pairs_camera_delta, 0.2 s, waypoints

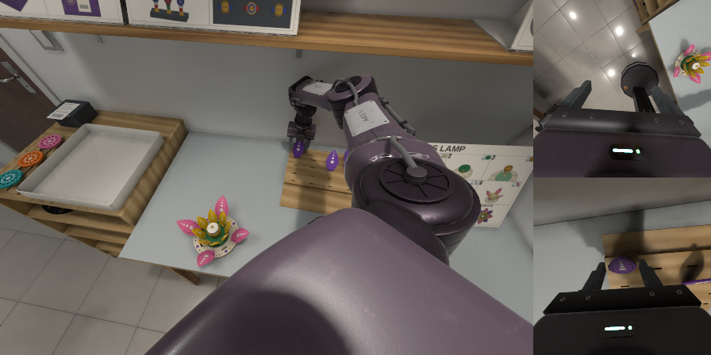R 142 -134 919, 0 60 80, 98 16 -12, 60. L -461 180 231, 0 59 80, 71 -57 42, 110. Base. Head -45 54. Camera 715, 0 -59 -81

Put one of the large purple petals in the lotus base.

R: position x=+0 y=+3 z=+4 rotation rx=+0.2 ry=-0.1 rz=+0.1 | L: position x=+0 y=+0 z=-1 rotation rx=+0.1 ry=+0.0 rz=+0.0 | base forward=+0 left=+0 turn_left=+0.0 | head pan=+0.1 tilt=+0.0
